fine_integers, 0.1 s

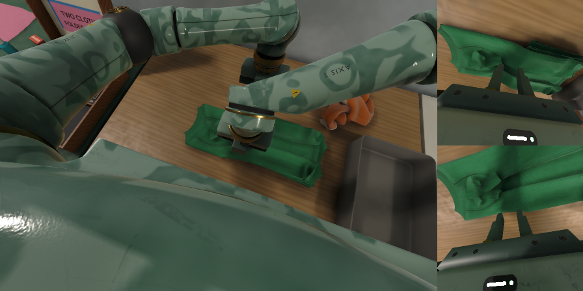R 310 22 117, 13 -1 -99, 1 -100 1, 28. L 442 20 119, -23 -5 -97, 2 -100 5, 29. Base. Head 20 69. Camera 124 19 555, 34 12 -93, 34 -94 0
30966,2194,11700,31221,135,1994,2803,44246,1988,11851,30683,140,-3660,2878,0,0,0,3514,11988

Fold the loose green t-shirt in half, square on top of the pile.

30909,6208,11155,31262,127,2245,2803,44197,5982,11305,30921,178,-3532,2878,1,-4,-3,3510,11985
